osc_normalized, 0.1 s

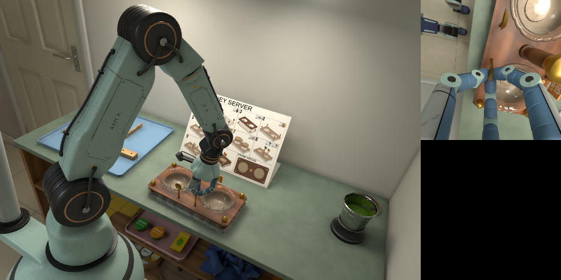R 333 -122 120, -3 18 -98, 96 -29 -8, 2, tips 0 -10 145, 10 5 145, -7 3 145. Base. Camera -315 -467 831, 74 36 -56, 48 -87 7

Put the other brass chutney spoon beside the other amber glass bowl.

[-0.001, 0.000, -0.017, 0.000, 0.000, 0.000, 1.00, 0.000, 0.000, 0.000, 0.000, 0.000, 0.000, 0.000, 0.000, 0.000, 0.000, 0.000, 0.000]
